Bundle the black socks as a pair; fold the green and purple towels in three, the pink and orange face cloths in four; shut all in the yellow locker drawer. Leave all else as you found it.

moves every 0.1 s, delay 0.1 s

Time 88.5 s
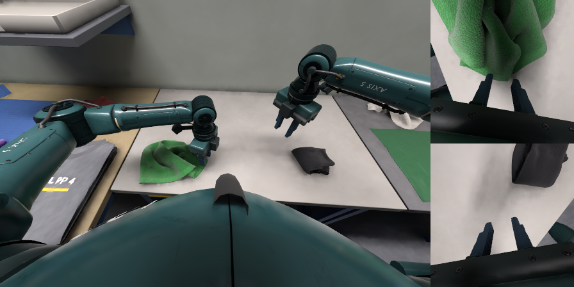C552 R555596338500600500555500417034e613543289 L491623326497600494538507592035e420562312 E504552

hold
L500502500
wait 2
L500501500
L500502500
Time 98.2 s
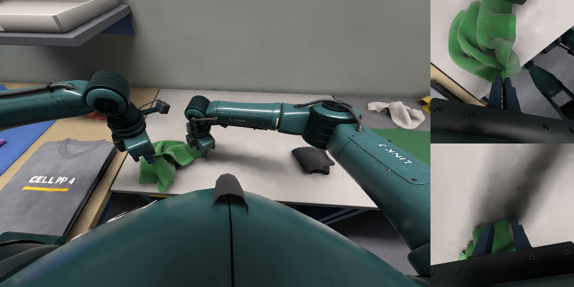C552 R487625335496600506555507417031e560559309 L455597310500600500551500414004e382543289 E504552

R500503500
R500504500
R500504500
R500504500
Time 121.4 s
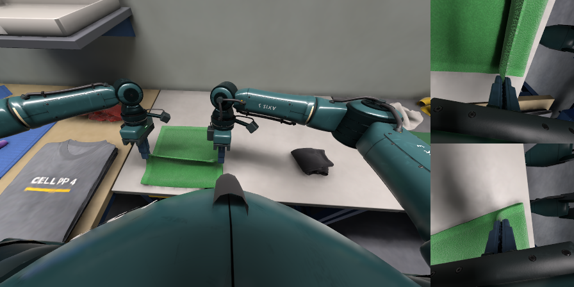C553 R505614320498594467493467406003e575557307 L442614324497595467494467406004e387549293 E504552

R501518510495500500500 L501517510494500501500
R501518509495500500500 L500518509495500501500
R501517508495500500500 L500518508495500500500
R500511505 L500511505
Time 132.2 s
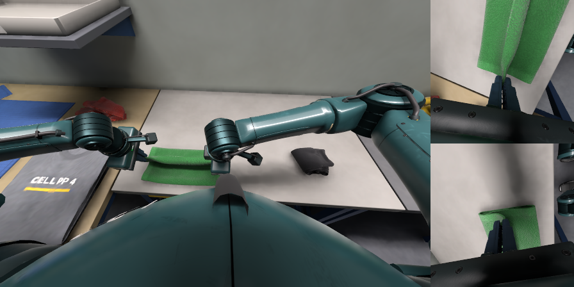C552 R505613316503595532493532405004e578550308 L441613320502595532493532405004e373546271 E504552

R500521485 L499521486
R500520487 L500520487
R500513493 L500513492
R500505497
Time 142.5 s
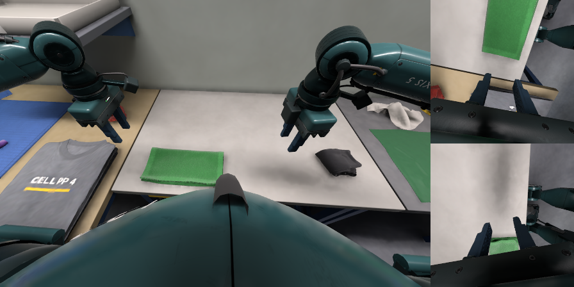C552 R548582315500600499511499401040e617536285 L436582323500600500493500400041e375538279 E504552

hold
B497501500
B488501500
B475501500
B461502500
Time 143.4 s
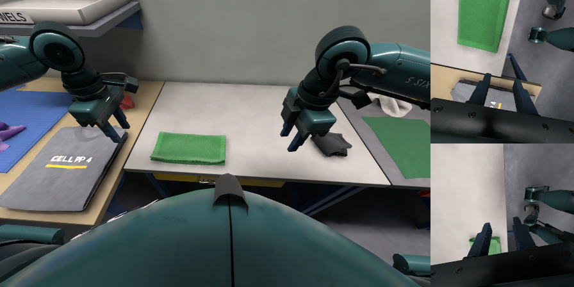C553 R548582315500600499511499401040e617536288 L436583323500600500493500400041e376538282 E504552

B434504500
B438503500
B444503501
L500500501 B453503500
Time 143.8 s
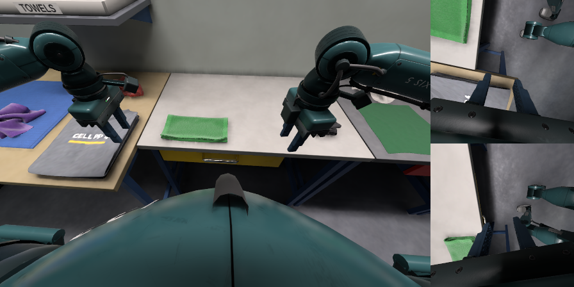C552 R548582315500600500511500401040e617536288 L436582323500600500493500400041e376538282 E504552

B464502500
B478501500
B491500501
B499501500
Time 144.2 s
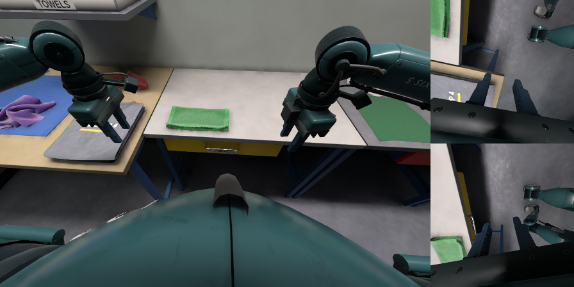C552 R548582315500600500511500401040e617536286 L436582323500600500493500400041e376538280 E504552

B501502500
B500504500
B500505500
B500507500
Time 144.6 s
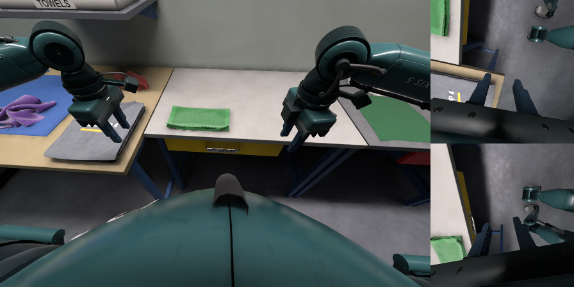C552 R548582315500600500511499401040e617536285 L436582323500600500493500400041e376538279 E504552

B500509500
B499510500
B499511500
B500513500
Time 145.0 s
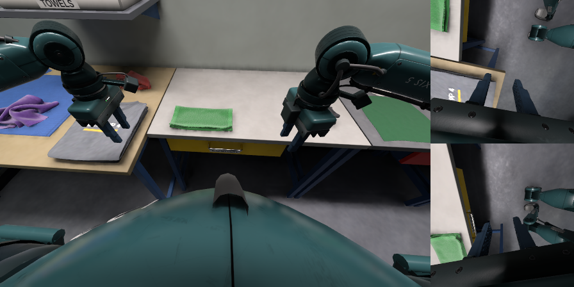C553 R548582315500600499511499401040e617536285 L436582323500600500493500400041e376538279 E504552

B500515500
B500516500
B500517500
B500519500
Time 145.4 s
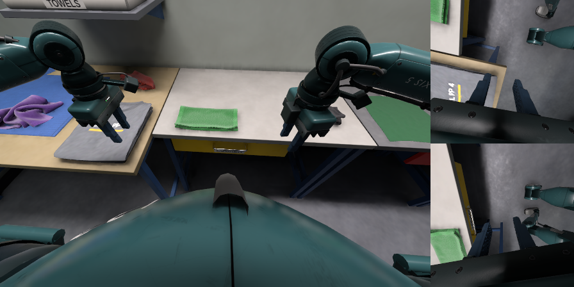C552 R548582315500600500511499401040e618536285 L436582323500600500493500400041e376538279 E504552

B500520500
B500522500
B500523500
B500524500
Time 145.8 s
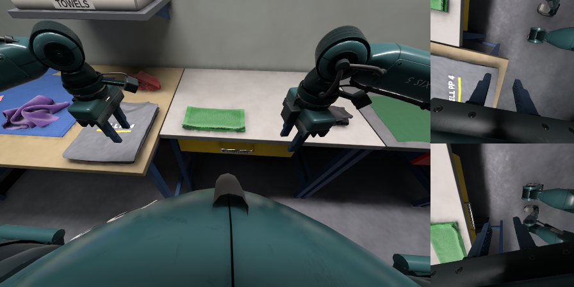C552 R548582315500600500511499401040e618536285 L436582323500600500493500400041e377538279 E504552

B500525500
B500527500
B500528500
B500530500
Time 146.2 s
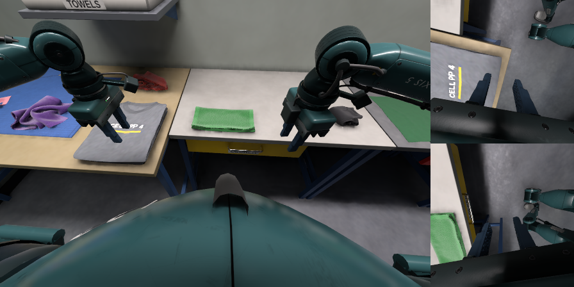C552 R548582315500600499511499401040e618536285 L436582323500600500493500400041e377538279 E504552

B500530500
B500532500
B500533500
B500534500
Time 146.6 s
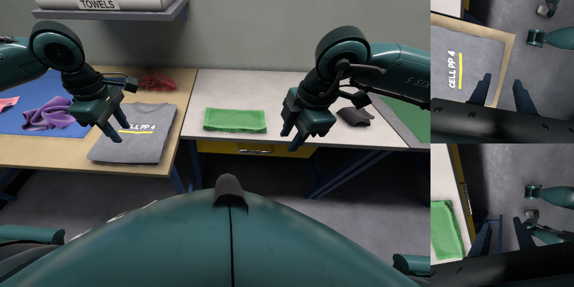C552 R548582315500600499511499401040e618536285 L436582323500600500493500400041e377538279 E504552

B500535500
B500535500
B500536500
B500537500
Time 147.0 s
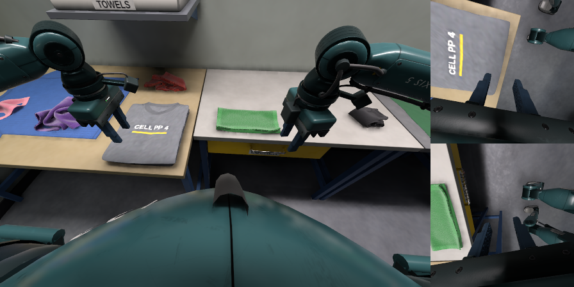C552 R548582315500600499511499401040e618536285 L436582323500600500493500400041e377538279 E504552

B500538500
B500539501
B500539501
B500540500
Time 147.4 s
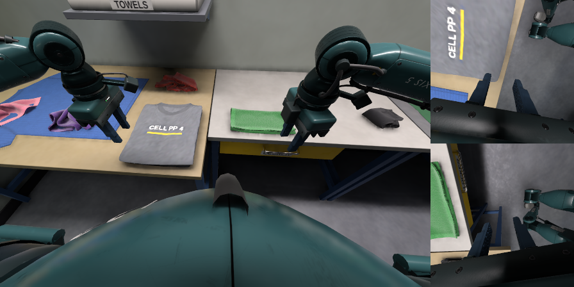C552 R548582315500600499511499401040e619536285 L436582323500600500493500400041e378538279 E504552

B500541500
B500541500
B500542500
B500542500
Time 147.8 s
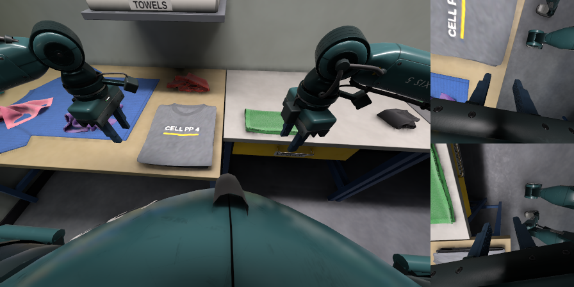C552 R548582315500600499511499401040e619536285 L436582323500600500493500400041e378538279 E504552

B500542500
B500543500
B500542500
B500543500
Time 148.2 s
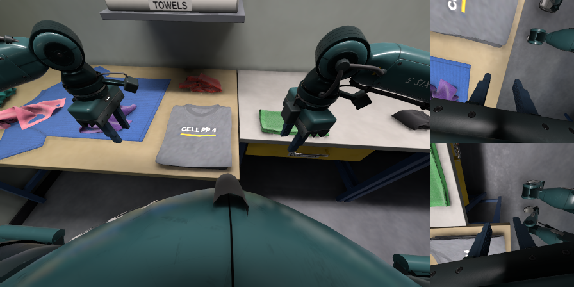C552 R548582315500600499511499401040e619536285 L436582323500600500493500400041e378538279 E504552

B500543500
B500544500
B500543500
B500543500
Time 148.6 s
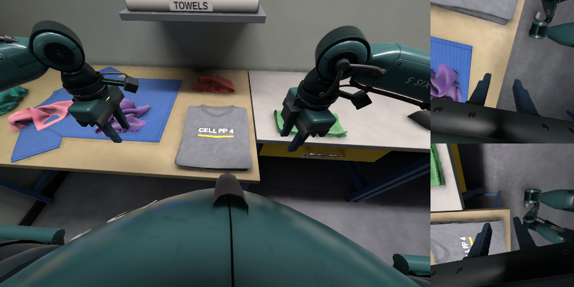C552 R548582315500600499511499401040e619536285 L436582323500600500493500400041e378538279 E504552

B500543500
B500544500
B500543500
B500543500
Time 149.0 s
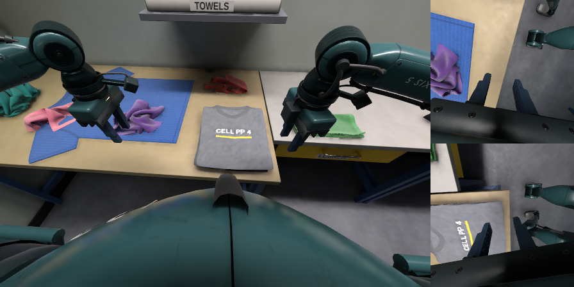C552 R548582315500600499511499401040e619536285 L436582323500600500493500400041e378538279 E504552

B500542500
B500542500
B500541500
B500541500
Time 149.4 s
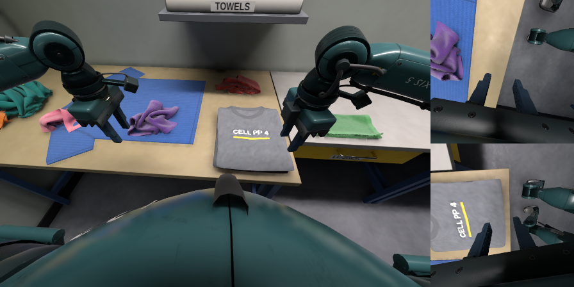C552 R548582315500600499511499401040e619536285 L436582323500600500493500400041e378538279 E504552

B500540501
B500539501
B500539500
B500538500
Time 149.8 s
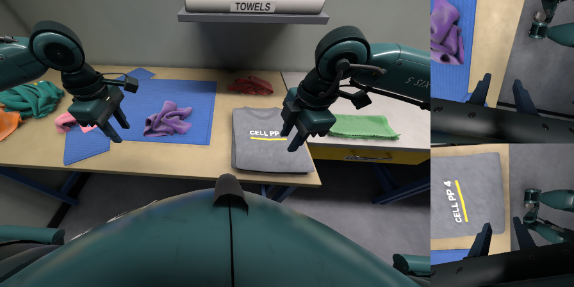C552 R548582315500600499511499401040e619536285 L436582323500600500493500400041e378538279 E504552

B500538500
B500537500
B500536500
B500535500
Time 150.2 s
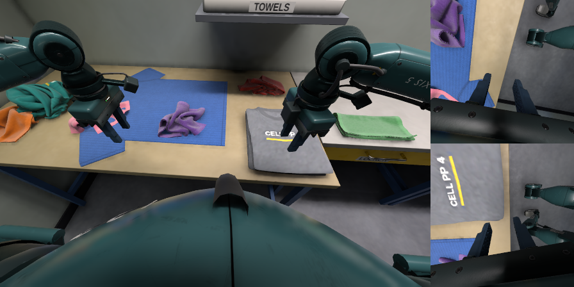C552 R548582315500600499511499401040e619536285 L436582323500600500493500400041e377538279 E504552

B500534500
B500533500
B500532500
B500531500
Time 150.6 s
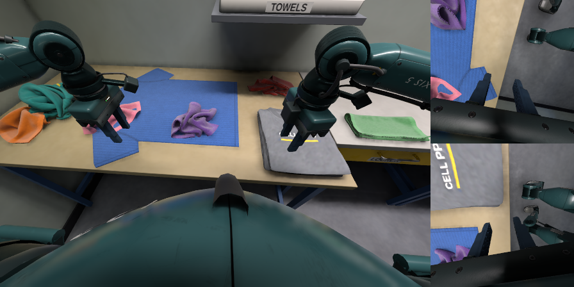C552 R548582315500600499511499401040e618536285 L436582323500600500493500400041e377538279 E504552

B500530500
B500529500
B500528500
B500527500
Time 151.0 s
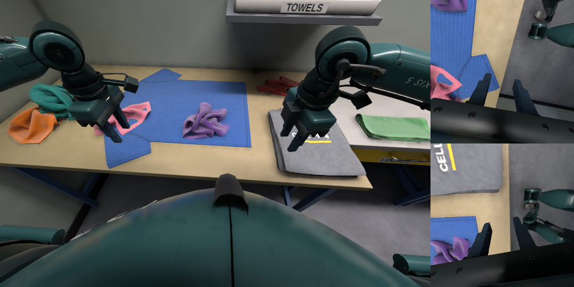C552 R548582315500600499511499401040e618536285 L436582323500600500493500400041e377538279 E504552

B500525500
B500524500
B500523500
B500521500
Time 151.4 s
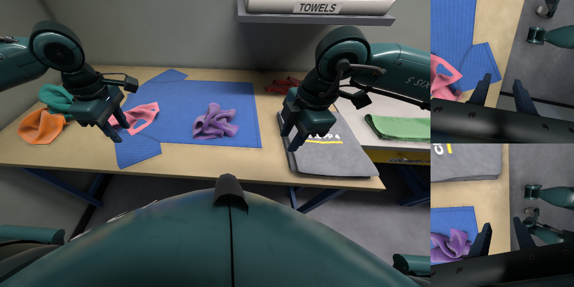C552 R548582315500600499511499401040e618536285 L436582323500600500493500400041e377538279 E504552

B500519500
B500518500
B500517500
B500516500
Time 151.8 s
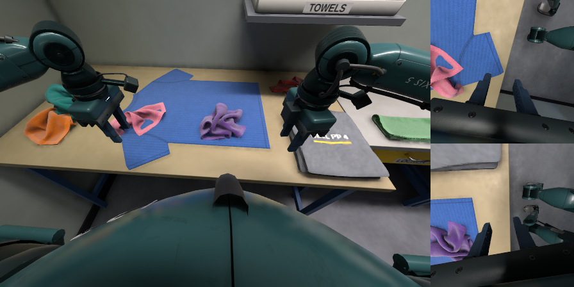C552 R548582315500600499511499401040e617536285 L436582323500600500493500400041e376538279 E504552

B500514500
B500512500
B500511500
B500510500
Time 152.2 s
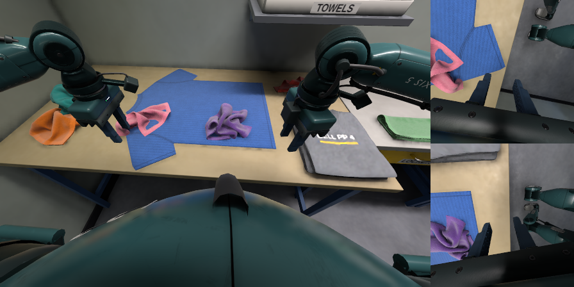C552 R548582315500600499511499401040e617536285 L436582323500600500493500400041e376538279 E504552

B500508500
B500506500
B500504500
B500503500
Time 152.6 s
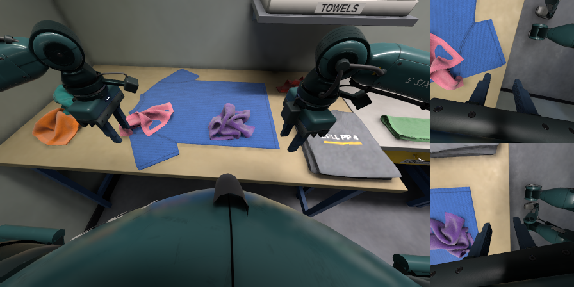C552 R548582315500600499511499401040e617536285 L436582323500600500493500400041e376538279 E504552

hold
hold
hold
R489507509500502500497
